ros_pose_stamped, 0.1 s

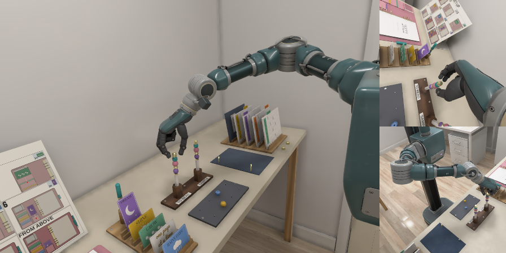R 572 -17 165, 1 0 -100, 66 75 1, 25, tips 15 27 125, 24 67 125, 6 67 126, -10 40 66, -21 39 60. Base. Camera 91 488 480, 60 -74 -32, -79 -61 -8
pose: {position: {x: 0.5723, y: -0.0172, z: 0.1650}, orientation: {x: 0.354, y: 0.935, z: 0.004, w: 0.006}}
gripper: {position: 0.0247}
thumb: {thumb_x: 0.0148, thumb_y: 0.0269, thumb_z: 0.1246}
index: {index_x: 0.0236, index_y: 0.0665, index_z: 0.1253}
middle: {middle_x: 0.0063, middle_y: 0.0666, middle_z: 0.1257}
ring: {ring_x: -0.0098, ring_y: 0.0399, ring_z: 0.0660}
little: {little_x: -0.0214, little_y: 0.0391, little_z: 0.0595}
base: {forward: 0.0000, left: 0.0000, turn_left: 0.000}

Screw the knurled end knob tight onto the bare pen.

pose: {position: {x: 0.5731, y: -0.0176, z: 0.1638}, orientation: {x: 0.201, y: 0.980, z: 0.000, w: 0.006}}
gripper: {position: 0.0243}
thumb: {thumb_x: 0.0149, thumb_y: 0.0268, thumb_z: 0.1246}
index: {index_x: 0.0236, index_y: 0.0660, index_z: 0.1260}
middle: {middle_x: 0.0063, middle_y: 0.0667, middle_z: 0.1257}
little: {little_x: -0.0213, little_y: 0.0391, little_z: 0.0596}
base: {forward: -0.0001, left: 0.0001, turn_left: 0.000}
